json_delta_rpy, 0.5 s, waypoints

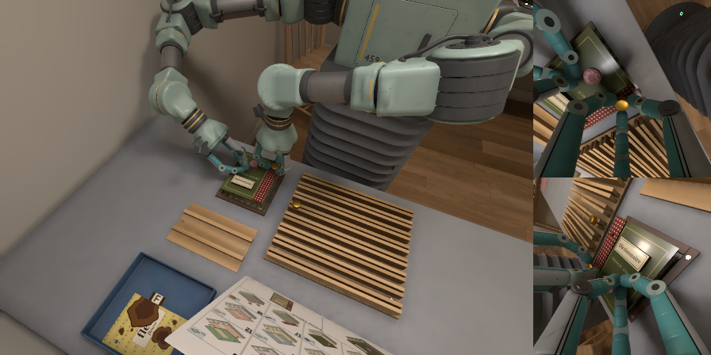R 418 -243 48, -5 74 -67, 5 -66 -75, 0, tips 0 -10 146, 6 1 145, -6 1 146. L 380 -165 58, 0 0 -100, -100 3 0, 19, tips 0 17 146, 16 -8 147, -15 -9 146. Base. Camera 770 4 588, -53 -26 -81, -47 88 2

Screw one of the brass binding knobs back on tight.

{"right": {"position": {"x": -0.4, "y": -0.1, "z": -2.6}, "rotation": {"roll": -0.1, "pitch": 0.1, "yaw": 0.0}, "thumb": {"thumb_x": 0.0, "thumb_y": 3.3, "thumb_z": -1.6}, "index": {"index_x": -3.2, "index_y": 1.8, "index_z": -0.9}, "middle": {"middle_x": 4.7, "middle_y": 0.8, "middle_z": -1.4}}, "left": {"position": {"x": 1.0, "y": -0.1, "z": 0.4}, "rotation": {"roll": -0.1, "pitch": 0.1, "yaw": 71.2}, "grip": 0.19, "thumb": {"thumb_x": 0.0, "thumb_y": 3.8, "thumb_z": 0.2}, "index": {"index_x": 2.4, "index_y": -2.5, "index_z": -0.3}, "middle": {"middle_x": -3.5, "middle_y": -1.3, "middle_z": 0.2}}}
